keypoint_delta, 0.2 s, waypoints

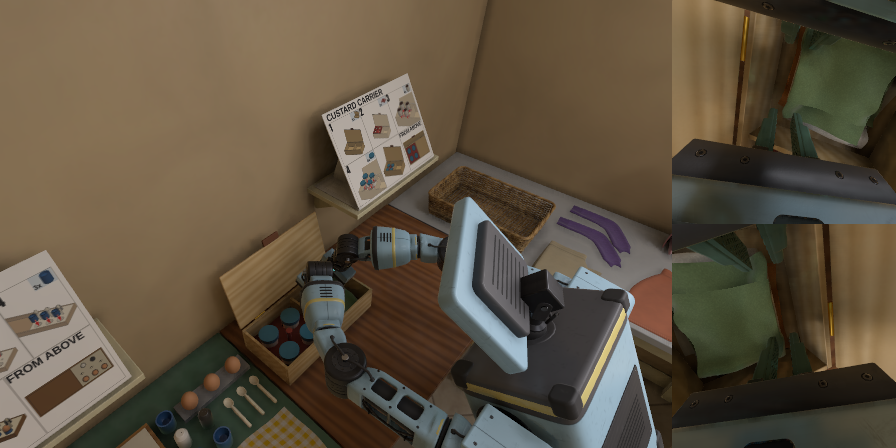R -19 1075 965, -27 94 23, -70 -35 62, 17. L -83 1071 890, -18 92 34, 70 36 -62, 20. Base. Camera 1141, 0 65 76, 100 0 0

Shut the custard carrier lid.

R498493503499499500499499500 L500494500497501502492495507 B500500500
